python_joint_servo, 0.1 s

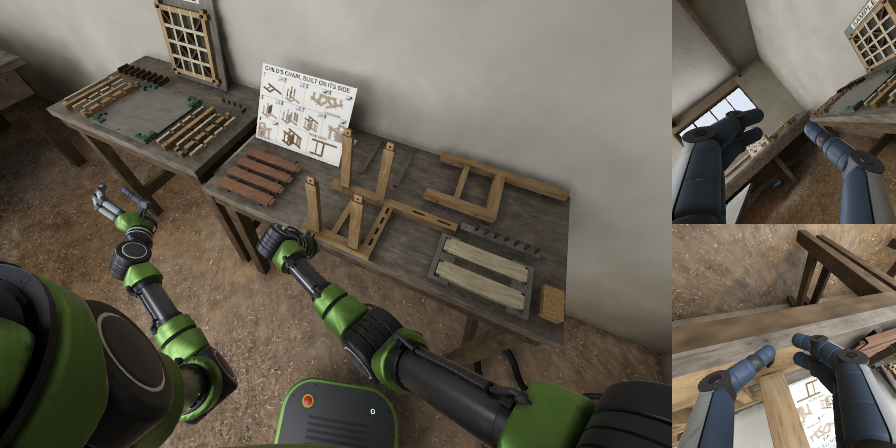R joints -50 31 56 -38 -95 -15, 576 183 827, 61 16 -77, 12 95 30, 18, tips 0 -18 145, 12 17 146, -12 17 147. L joints 50 5 95 49 -36 -9, 529 684 1044, 62 73 30, 65 -26 -71, 45, tips 0 32 146, 12 -30 146, -12 -31 146. Torso joints 635. Base. Head 8 55. Camera 105 13 1630, 57 8 -82, 14 -99 0
right.servo_j([-0.869, 0.546, 0.975, -0.659, -1.649, -0.267])
right.gripper.move(0.018)
right.move_thumb(0.000, -0.018, 0.145)
right.move_index(0.012, 0.017, 0.146)
right.move_middle(-0.012, 0.017, 0.147)
left.servo_j([0.880, 0.083, 1.666, 0.861, -0.620, -0.161])
left.gripper.move(0.045)
left.move_thumb(0.000, 0.032, 0.146)
left.move_index(0.012, -0.030, 0.146)
left.move_middle(-0.012, -0.031, 0.146)
torso.move(0.635)
base.move(0.000, 0.000, 0.000)
head.move(0.139, 0.961)

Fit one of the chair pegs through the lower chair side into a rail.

right.servo_j([-0.854, 0.556, 0.962, -0.660, -1.637, -0.276])
left.move_index(0.012, -0.030, 0.147)
